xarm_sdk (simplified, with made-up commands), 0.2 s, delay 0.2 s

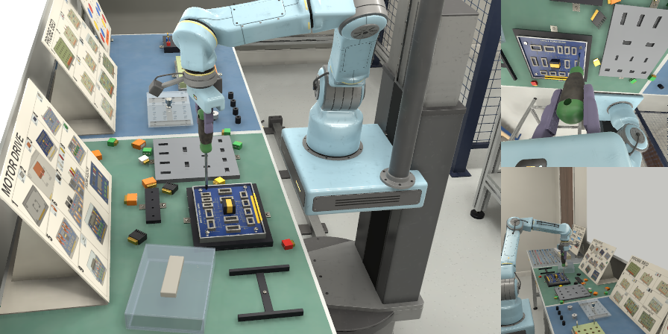R 447 263 201, -3 0 -100, 29 -96 -1, 31. Base. Camera 562 1447 852, -16 -83 -54, -99 16 4
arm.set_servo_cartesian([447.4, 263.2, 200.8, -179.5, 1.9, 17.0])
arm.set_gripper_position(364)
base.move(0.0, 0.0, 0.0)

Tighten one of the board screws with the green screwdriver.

arm.set_servo_cartesian([457.8, 263.2, 201.5, -179.6, 1.8, 66.1])
arm.set_gripper_position(5)
